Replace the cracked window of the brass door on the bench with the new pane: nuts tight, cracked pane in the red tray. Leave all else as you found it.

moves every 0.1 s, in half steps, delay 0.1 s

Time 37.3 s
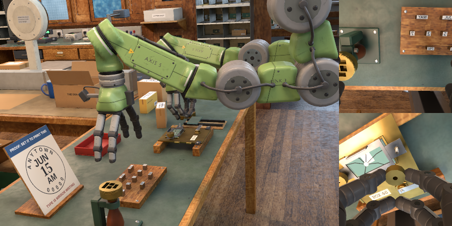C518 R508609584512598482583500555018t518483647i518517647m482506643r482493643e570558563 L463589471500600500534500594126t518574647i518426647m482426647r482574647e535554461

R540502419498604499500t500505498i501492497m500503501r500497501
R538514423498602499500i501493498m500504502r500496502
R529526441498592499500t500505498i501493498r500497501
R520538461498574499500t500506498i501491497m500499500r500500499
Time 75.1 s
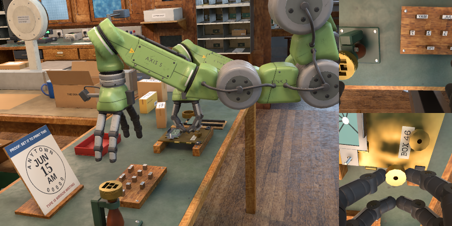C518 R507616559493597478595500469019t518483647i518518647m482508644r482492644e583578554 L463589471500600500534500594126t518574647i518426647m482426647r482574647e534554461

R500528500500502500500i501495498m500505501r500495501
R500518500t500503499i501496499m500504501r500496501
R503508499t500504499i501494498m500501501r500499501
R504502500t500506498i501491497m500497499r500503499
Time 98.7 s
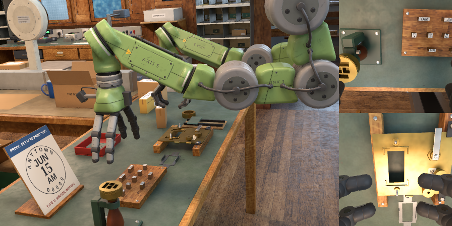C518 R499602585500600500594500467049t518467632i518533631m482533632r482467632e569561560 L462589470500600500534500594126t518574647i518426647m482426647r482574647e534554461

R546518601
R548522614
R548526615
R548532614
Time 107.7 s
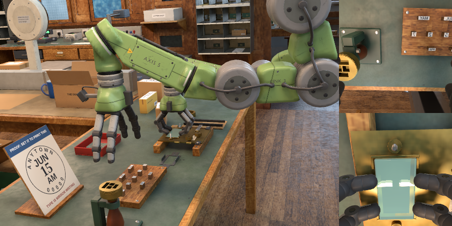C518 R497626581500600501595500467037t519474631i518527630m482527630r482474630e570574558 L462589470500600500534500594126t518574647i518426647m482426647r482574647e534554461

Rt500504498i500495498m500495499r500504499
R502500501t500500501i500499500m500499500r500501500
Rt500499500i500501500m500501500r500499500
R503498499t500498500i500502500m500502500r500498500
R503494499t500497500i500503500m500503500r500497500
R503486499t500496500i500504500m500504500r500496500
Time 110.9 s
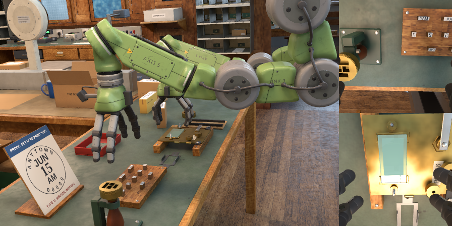C518 R495612571500600501595500467089t519446647i518550647m482549647r482453647e569568556 L462589470500600500534500594126t518574647i518426647m482426647r482574647e534554461

R490524426499502502500t500508500i500489500m500489500r500505500
R492528427t500508500i500491500m500495500r500505500
R492530427t500508500i500496500m500496500r500503500
R491532428497500501500t500509500i500497500
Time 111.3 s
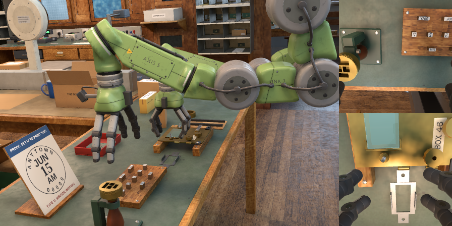C518 R493617557500600502594501467070t519454647i518540647m482540647r482460647e569571552 L462589470500600500534500594126t518574647i518426647m482426647r482574647e534554461

R494530432t500499499i500495499m500494499r500505499
R495524446t500504499i500488498m500488498r500511498
R497516465t500501500i500499500m500499500r500501500
R499506484t500508500i500495500m500496500r500505500
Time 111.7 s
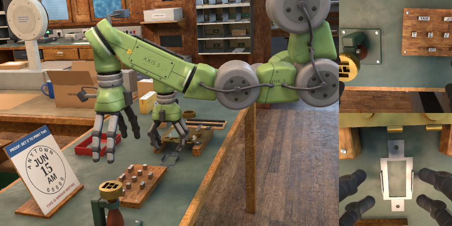C518 R491623544500600501594501466056t519460647i518533646m482532646r482468645e567574548 L462589470500600500534500594126t518574647i518426647m482426647r482574647e534554461

Rt500502500i500506501m500506501r500494501
Ri500504500
hold
R502500501
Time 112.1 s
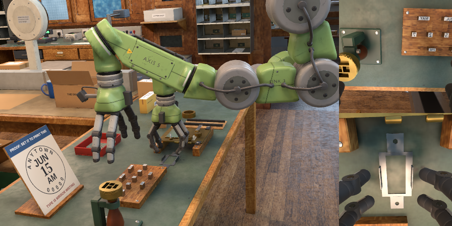C518 R491624543499600500594501467059t519462647i518537647m482537647r482463646e567575548 L462589470500600500534500594126t518574647i518426647m482426647r482574647e534554461

R502514501
R503526499498500499500
R504530500
R502524501
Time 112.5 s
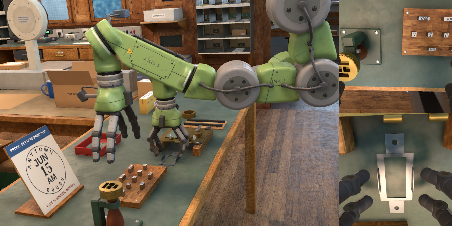C518 R491628543500600500594500467060t519462647i518538647m482537647r482462646e568576548 L462589470500600500534500594126t518574647i518426647m482426647r482574647e534554461

R504518502
R504512502
hold
R502502501
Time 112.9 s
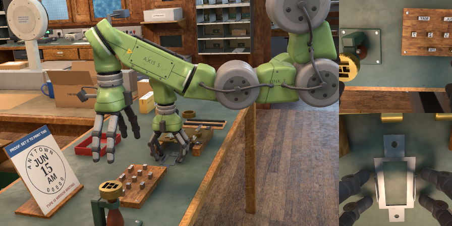C518 R491631543500600500594500467060t519462647i518538647m482537647r482462646e568578548 L462589470500600500534500594126t518574647i518426647m482426647r482574647e534554461

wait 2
R503500499t500503500i500497500m500497500r500503500
Rt500505500i500495500m500495500r500505500
Rt500505500
Rt500505500i500495500m500495500r500505500
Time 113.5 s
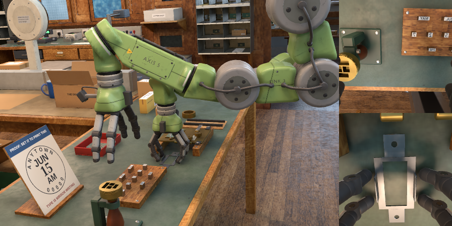C518 R491631543500600500594500467052t519466647i518534647m482534647r482466646e568578548 L462589470500600500534500594126t518574647i518426647m482426647r482574647e534554461

R502500501t500501500i500499500m500499500r500501500
Rt500506498i500491498m500490498r500509498
R502492501t500515496i500478494m500478494r500521494
R502484501t500523493i500467489m500467489r500532489
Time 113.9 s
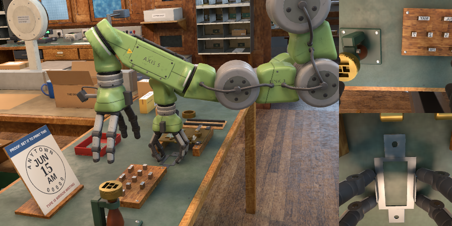C518 R491631543500600500594500467045t519470646i518531646m482531646r482469646e568577548 L462589470500600500534500594126t518574647i518426647m482426647r482574647e534554461

R502472501
R502464501t500521494i500471491m500472491r500529491
R503454499t500518495i500475493m500475493r500525493
R503448504t500516496i500477494m500478494r500522494
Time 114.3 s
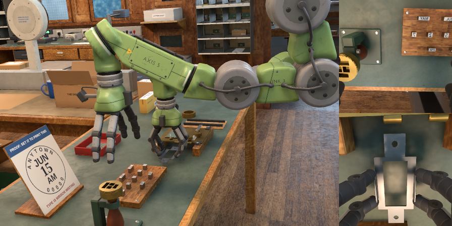C518 R491624543500600500594500467044t519470646i518530646m482530646r482470646e567575548 L462589470500600500534500594126t518574647i518426647m482426647r482574647e534554461

R505448522t500514497i500479495m500480495r500520495
R509450549t500513497i500481495m500482495r500518495
R514456580t499512497i500482496m500483496r500517496
R517464605501498498500t499511497i500484496m500485496r500515496
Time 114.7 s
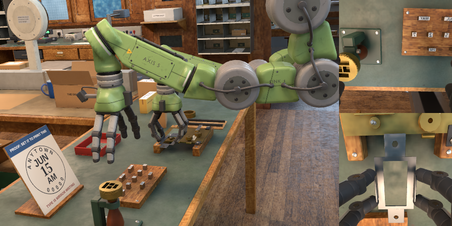C518 R493614553500600499594500467045t519470646i518531646m482530646r482470646e568570551 L462589470500600500534500594126t518574647i518426647m482426647r482574647e534554461

R518476616t500510498i500485497r500514497
R518488616m500486497
R516506597
R514520572i500486497e501500521
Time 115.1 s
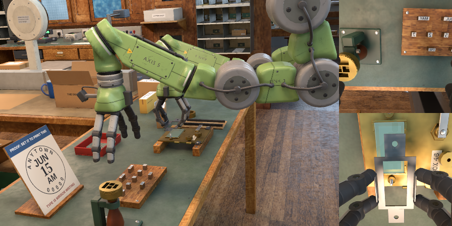C518 R496611576500600499595500467045t519470646i518531646m482530646r482470646e569567558 L462589470500600500534500594126t518574647i518426647m482426647r482574647e534554461

R507524539r500513497e502506510
R503520513e501508503
Rt499509498m500487497e500506500
Ri500487497
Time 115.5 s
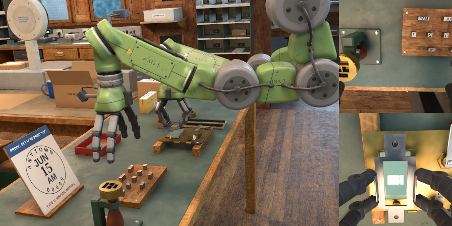C518 R497615581500600500595500467045t519470646i518531646m482530646r482470646e569568559 L462589470500600500534500594126t518574647i518426647m482426647r482574647e534554461

R503500499r500512497
hold
hold
R503502499
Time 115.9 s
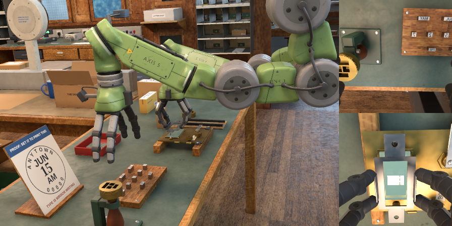C518 R497616581500600500595500467045t518470646i518531646m482531646r482470646e569569559 L462589470500600500534500594126t518574647i518426647m482426647r482574647e534554461

R501506498
R501510498
R503512499
R503516499
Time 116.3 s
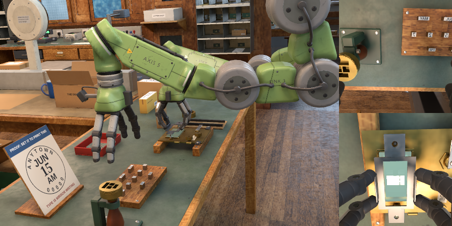C518 R497617581500600500595500467045t518470646i518531646m482531646r482470646e569569559 L462589470500600500534500594126t518574647i518426647m482426647r482574647e534554461

R503520499499500502500
R502516501
R502510501
hold
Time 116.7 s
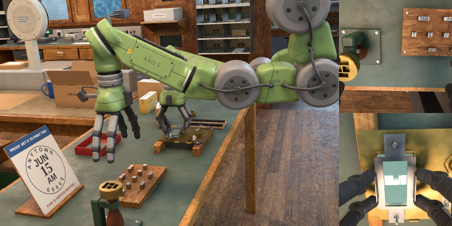C518 R497621581500600500595500467045t518470646i518531646m482531646r482470646e570572559 L462589470500600500534500594126t518574647i518426647m482426647r482574647e534554461

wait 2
Rt500505499i500493499m500493499r500507499
Rt500499500i500499500m500499500r500501500
R503498499i500501500m500501500r500499500
Rt500499500i500502500m500502500r500498500
R502492501t500498500i500502500m500502500r500498500
R502482501t500497500i500503500m500503500r500498500
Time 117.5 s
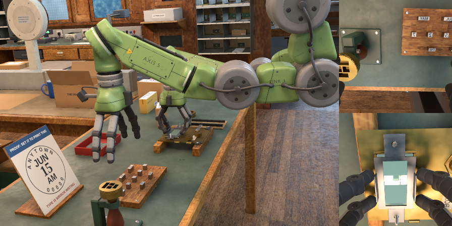C518 R497621581500600500595500468050t518468647i518533647m482533647r482467646e570571559 L462589470500600500534500594126t518574647i518426647m482426647r482574647e534554461

R502472501r500498500
R504466496t500498500
R513464478495500502500
R527468455487500504500r500499500
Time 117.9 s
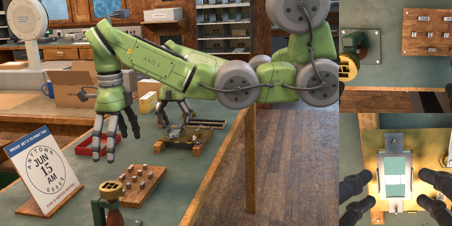C518 R497614579499600498595500467054t518465647i518535646m482535646r482466646e571569558 L462589470500600500534500594126t518574647i518426647m482426647r482574647e534554461

R541488427479500505500
R549508410477500506500
R544514421479500507500
R531508446482500504500
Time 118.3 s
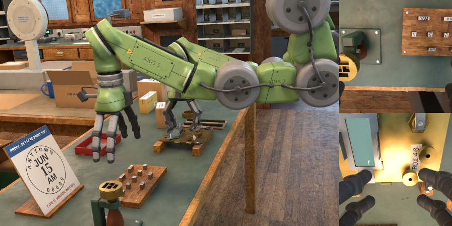C518 R506614563494599484594501467055t518465647i518535646m482535646r482465646e582573554 L462589470500600500534500594126t518574647i518426647m482426647r482574647e534554461

R516502472487500503500
R504500491
hold
hold
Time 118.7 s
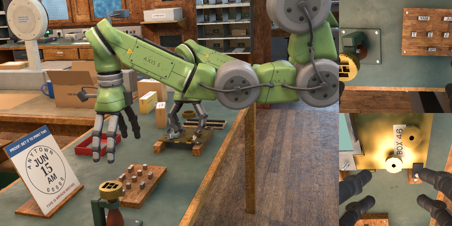C518 R507614559492597479594500467055t518465647i518535646m482535646r482465646e584574553 L462589470500600500534500594126t518574647i518426647m482426647r482574647e533554461

hold
hold
hold
R503500499
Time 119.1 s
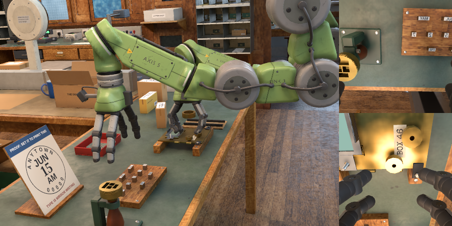C518 R508614559493597479594500467055t518465647i518535646m482535646r482465646e584574554 L462589470500600500534500594126t518574647i518426647m482426647r482574647e534554461

hold
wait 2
R502518501t500503500i500497500m500497500r500502500
R502534501t500508500i500492500m500492500r500508500
R502534501t500502500i500497500m500497500r500503500
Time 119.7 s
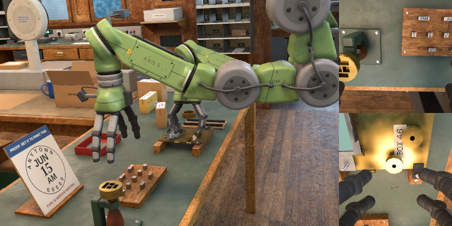C518 R507616559493597479594500467054t518465647i518535646m482535646r482465646e584574553 L462589470500600500534500594126t518574647i518426647m482426647r482574647e534554461

R500522500t500510498i500486497m500486497r500514497
R500510500t500504500i500497500m500497500r500503500
Rt500504501i500496501m500496501r500504501
Rt500502500i500496500m500496500r500503500
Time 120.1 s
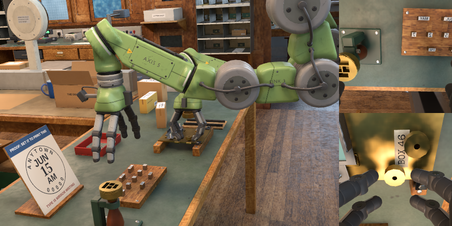C518 R507621559493597479594500467035t518474646i518525646m482525646r482475645e585577553 L462589470500600500534500594126t518574647i518426647m482426647r482574647e534554461

Rt500512496i500481494m500482494r500518494
R503500499t500504500i500497500m500497500r500503500
Rt500502501i500499502m500499502r500501502
R502502501t500496501i500506502m500502503r500498503
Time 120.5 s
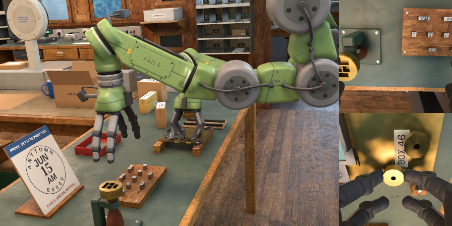C518 R507621559493597479594500467022t518480646i518518645m482516644r482483644e585577553 L462589470500600500534500594126t518574647i518426647m482426647r482574647e534554461

Rm500498501r500502501
Rt500504499i500494498m500495498r500505498
Rt500515496i500481494m500483493r500516494
R503498499t500521492i500471488m500475487r500525488
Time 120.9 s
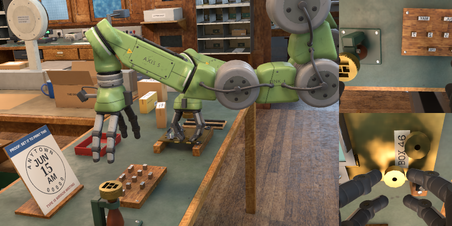C518 R507622559493597479594500467022t518480646i518518645m482515645r482485645e585577553 L462589470500600500534500594126t518574647i518426647m482426647r482574647e534554461

R503490499t500519492i500474488m500478489r500522489
R503480499t500521492i500472487m500484492r500517492
R502470501t500521491r500517491
R500464500500496500500i500471486m500483491
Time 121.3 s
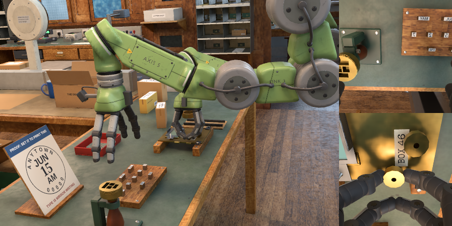C518 R507619559493597479594500467017t518483646i518516645m482505641r482494642e585576553 L462589470500600500534500594126t518574647i518426647m482426647r482574647e534554461

R500466500500470500500i500471486m500483491
R500476500500440500500t500519492i500473487m500485492r500515492
R495486506500416500500t500518493i500474488m500486493r500514493
R486492511500404500500
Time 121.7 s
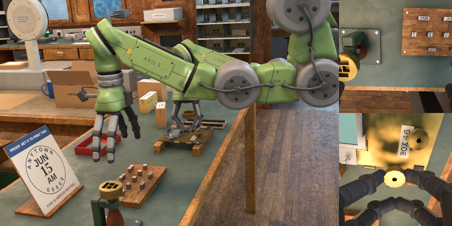C518 R507614559499598478600500496017t518483646i518516645m482505642r482494642e579569555 L462589470500600500534500594126t518574647i518426647m482426647r482574647e534554461

R482498513500398500500t500517493i500475489m500487494r500513494
R481502515500396500500t500516493i500477490m500489495r500511494
R479504519500394500500t500515494i500479491m500490496r500510496
R479504521500394500500t500514494i500480491m500492496r500508496
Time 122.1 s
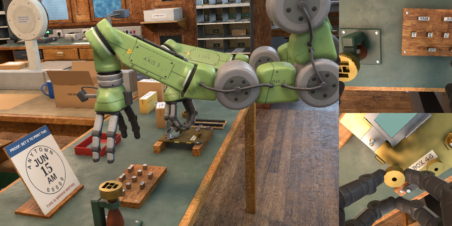C518 R504613562513597482582500557017t518483646i518516646m482505642r482494642e571561556 L462589470500600500534500594126t518574647i518426647m482426647r482574647e534554461

R479504521500394500500t500513494i500481492
R478502522500398500500t500512495i500482493m500493497r500507497e463482497
R481500520499408502500m500494497e475496496
R487500513499424502500m500493496r500507496
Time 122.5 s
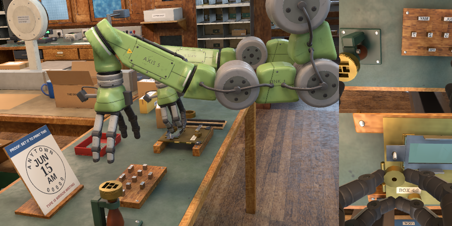C518 R499614567523597496520500598018t518482646i518516646m482505642r482494643e561554556 L462589470500600500534500594126t518574647i518426647m482426647r482574647e534554461

R495498506500454500500
hold
Rt500513495i500480492m500492497r500508497
R502500501501502503500t500514494i500479491m500491496r500509496
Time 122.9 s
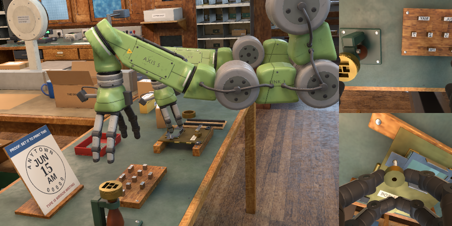C518 R497614569523597504484500599018t518482646i518516646m482505642r482494642e559553556 L462589470500600500534500594126t518574647i518426647m482426647r482574647e534554461

R502500501
hold
hold
R502504501498500499500
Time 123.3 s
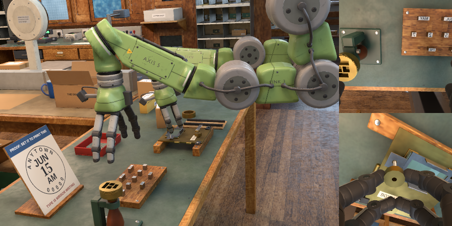C518 R497615569522597504485500599017t518482646i518516646m482505642r482494643e560553556 L462589470500600500534500594126t518574647i518426647m482426647r482574647e534554461

R502510501
R502514501
R502516501i500480492m500492496
R502512501
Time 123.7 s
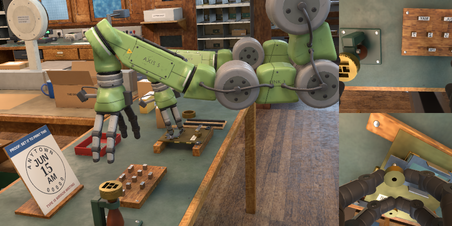C518 R496617569523597503484500599017t518482646i518516646m482505642r482494643e559554556 L462589470500600500534500594126t518574647i518426647m482426647r482574647e534554461

R503510499499508502500
R504506493499550502500
R504502488500594500500
R500500487500618500500
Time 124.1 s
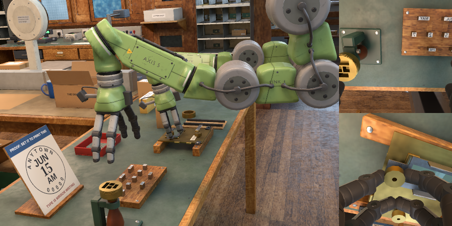C518 R496619568522597495519500598017t518483646i518516646m482505642r482494643e559557557 L462589470500600500534500594126t518574647i518426647m482426647r482574647e534554461

R497500487500622500500
R496500489500622500500
R493500492500622500500
R490500493500622500500
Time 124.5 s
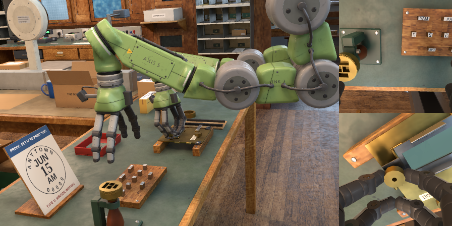C518 R495619565510598480588500547017t518483646i518516646m482505642r482494643e563567559 L462589470500600500534500594126t518574647i518426647m482426647r482574647e534554461

R491500496500622500500
R489500499498622499500
R489500504498622499500
R488500505500624500500i499479491m500491496
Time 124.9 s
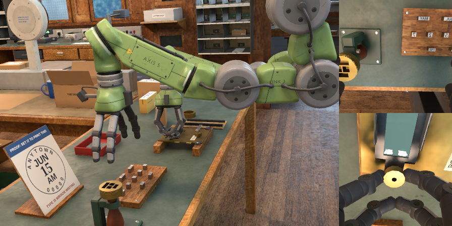C518 R492619565494597478596500472017t518482646i518516646m482505642r482494643e568575558 L462589470500600500534500594126t518574647i518426647m482426647r482574647e534554461

R490500506500624500500
R493500510500622500500
R494500513500622500500
R498500513500622500500
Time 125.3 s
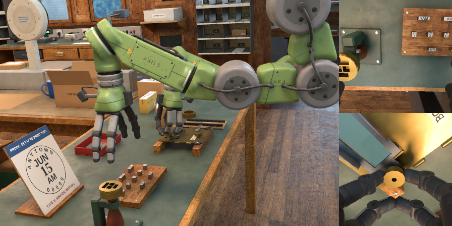C518 R489619567478597494528500404017t518482646i518516646m482505642r482493643e574584555 L462589470500600500534500594126t518574647i518426647m482426647r482574647e534554461

R502500514500622500500
R504500515500622500500
R506500514500622500500
R510500512500624500500
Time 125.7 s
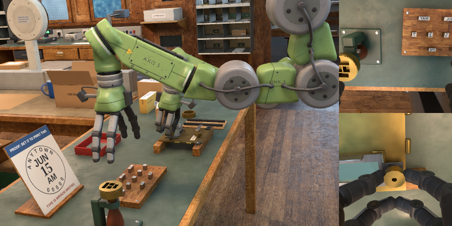C518 R489619570480597510453500412017t518482646i518516646m482505642r482493643e573585554 L462589470500600500534500594126t518574647i518426647m482426647r482574647e534554461

R513500511500622500500t501514495i499480491
R514500507500622500500
R515498505500622500500i499479491
R517500502500622500500t500513495i499480491m500492496
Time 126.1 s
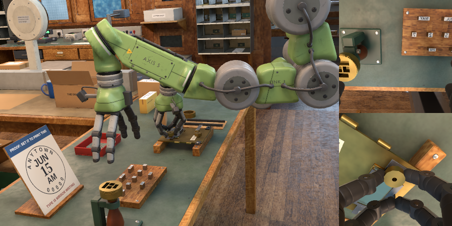C518 R492619572498598522400500492017t518482646i518516646m482505642r482493643e566584553 L462589470500600500534500594126t518574647i518426647m482426647r482574647e534554461

R516500499500622500500i499481491m500493496r500508496
R515500496500622500500t500512495i499481492m500493497r500507497
R514500494500614500500i499482492m500494497
R510498494500572500500t500513495i499482493m500493497
